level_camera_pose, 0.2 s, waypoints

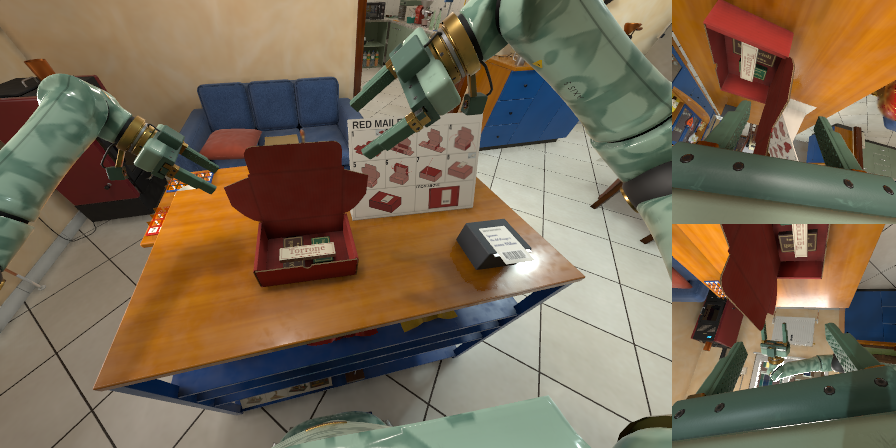R 45 151 354, -71 69 12, 14 31 -94, 93. L -282 298 423, 62 77 16, -29 4 96, 76. Base. Head -9 47. Camera 532, 0 73 68, 100 0 0
R511538338429569512514531406093 L430574356562577516471504596076 B500500500 E500500

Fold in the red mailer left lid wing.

R511537338429569512514532406093
